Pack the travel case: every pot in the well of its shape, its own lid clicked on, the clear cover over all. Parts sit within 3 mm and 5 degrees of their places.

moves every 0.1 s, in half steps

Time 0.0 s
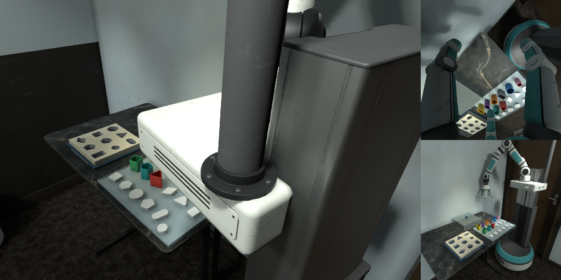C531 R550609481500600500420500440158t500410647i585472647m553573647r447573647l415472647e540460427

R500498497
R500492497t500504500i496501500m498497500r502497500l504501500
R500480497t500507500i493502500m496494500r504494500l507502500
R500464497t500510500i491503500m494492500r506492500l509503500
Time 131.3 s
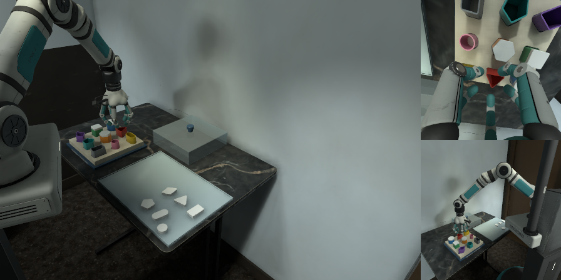C531 R408650529500600500492500600053t500466646i533489646m521528646r479528646l467489646e398522450

R563506413
R561504412
R563504410
R563504410500498500500
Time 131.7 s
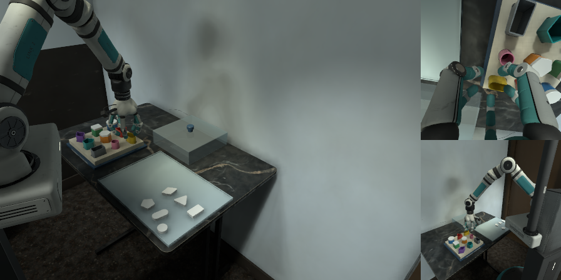C531 R422651510500600500492500600054t500465646i533489646m521529646r479528646l467489646e404514442

R563506410
R563506413
R563504413499500499500
R563504413
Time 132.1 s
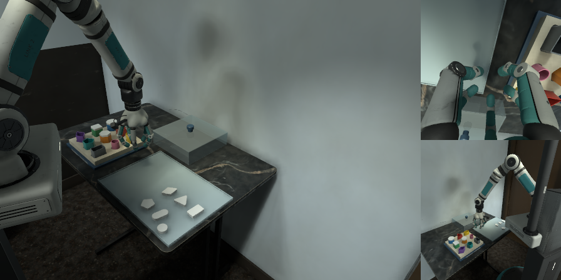C531 R436653492500600501491499600054t500465646i533489646m521529646r479528646l467489646e411510434

R563504410
R563506410
R563504410
R561506412
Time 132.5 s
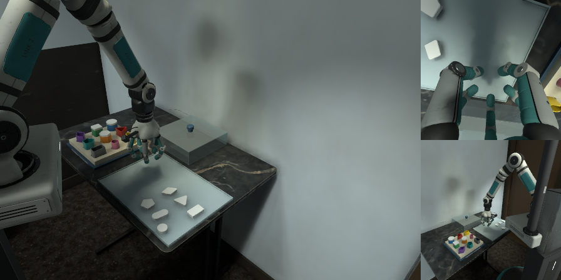C531 R449654473500600501491499600054t500465646i533489646m521529646r479528646l467489646e418507426

R563506413
R561506415
R559508417
R552514427
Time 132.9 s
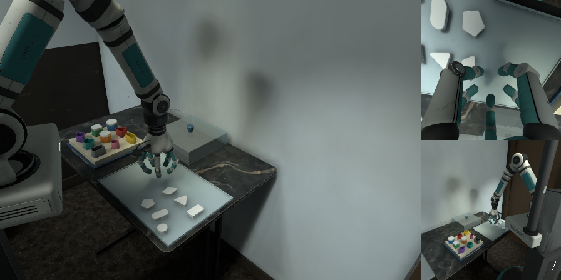C531 R463656455500600501491499600054t500465646i533489646m521529646r479528646l467489646e426506418

R540520439
R528526457
R517530474499498499500
R507526487
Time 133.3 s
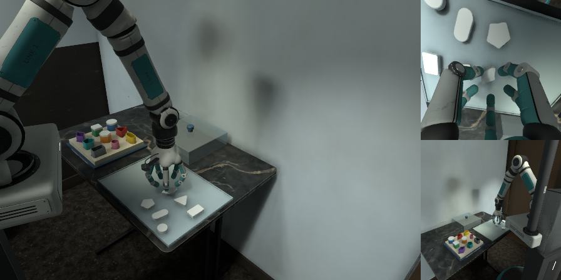C531 R470662446500600500490500600054t500465646i533489646m521529646r479528646l467489646e432509416

R501518496
hold
R499502499
hold
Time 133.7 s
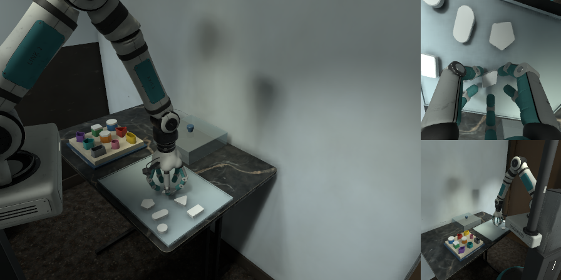C531 R470665446500600500490500599054t500465646i533489646m521529646r479528646l467489646e434511417

hold
hold
R500506497
R500516497500502500500
R500524497
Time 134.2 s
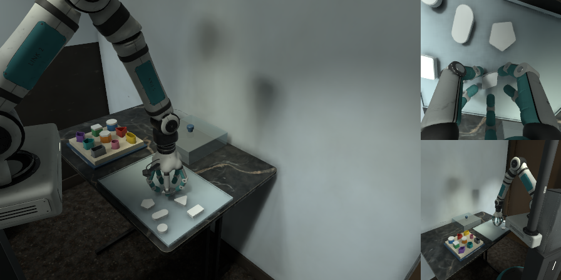C531 R470666445500600500490500600054t500465646i533489646m521529646r479528646l467489646e435512418

R500526500t500501500i499500500m500499500r501499500l501500500
R499520499t500504500i496501500m498497500r503497500l504501500
R499512499
Rt500504500i496501500m497497500r503497500l504501500
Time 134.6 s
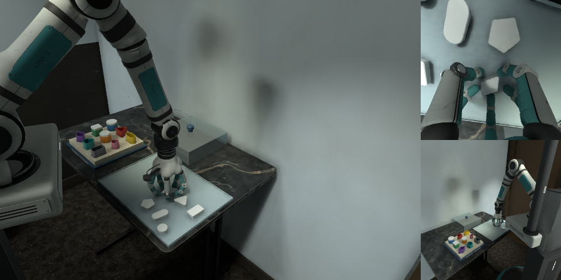C531 R470671446500600500491500600048t500468646i530490646m519526646r481526646l469490646e438515420

Rt500504500i496502500m497497500r503496500l505501500
R500498497t500504500i496502500m498497500l504501500
Rt500504500i496502500m498496500r502496500l505502500
Rt500504500i501500500m498496500r499500500l500501500
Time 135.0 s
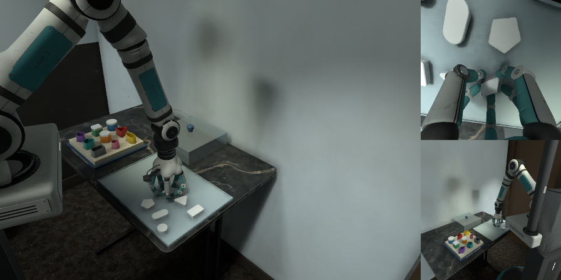C531 R470671446500600500491500600040t500473646i528491647m517523646r483523647l473491647e438515420

Rt500504501i500499500m498496501
Rt500504500m497497500
Rt500504500m497496500
Rt500505500m496495500
